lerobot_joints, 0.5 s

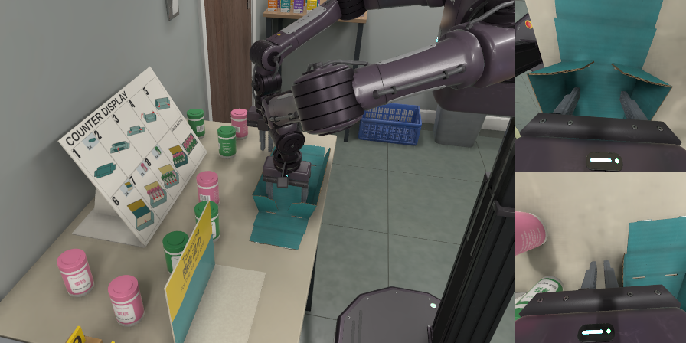R joints 76 24 -105 66 -66 -3 46, 539 -152 21, -1 0 -100, -100 3 1, 13. L joints 79 30 -113 94 -53 -7 60, 433 81 15, 0 -17 -99, 100 -2 0, 76. Torso joints 842. Base. Camera 295 965 712, 20 -80 -57, -97 -24 0
{"right_j1.pos": 76.3, "right_j2.pos": 23.6, "right_j3.pos": -105.0, "right_j4.pos": 66.3, "right_j5.pos": -66.4, "right_j6.pos": -3.1, "right_j7.pos": 45.5, "right_grip.pos": 12, "left_j1.pos": 78.5, "left_j2.pos": 29.9, "left_j3.pos": -113.4, "left_j4.pos": 93.7, "left_j5.pos": -52.9, "left_j6.pos": -7.1, "left_j7.pos": 60.2, "left_grip.pos": 69, "t1.pos": 842.5, "forward.pos": 0.0, "left.pos": 0.0, "turn_left.pos": 0.0}

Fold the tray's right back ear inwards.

{"right_j1.pos": 75.0, "right_j2.pos": 30.3, "right_j3.pos": -105.8, "right_j4.pos": 87.0, "right_j5.pos": -65.8, "right_j6.pos": -11.5, "right_j7.pos": 57.7, "right_grip.pos": 12, "left_j1.pos": 77.7, "left_j2.pos": 29.7, "left_j3.pos": -113.8, "left_j4.pos": 92.5, "left_j5.pos": -51.7, "left_j6.pos": -7.2, "left_j7.pos": 59.4, "left_grip.pos": 69, "t1.pos": 840.7, "forward.pos": 0.1, "left.pos": 0.0, "turn_left.pos": 0.0}
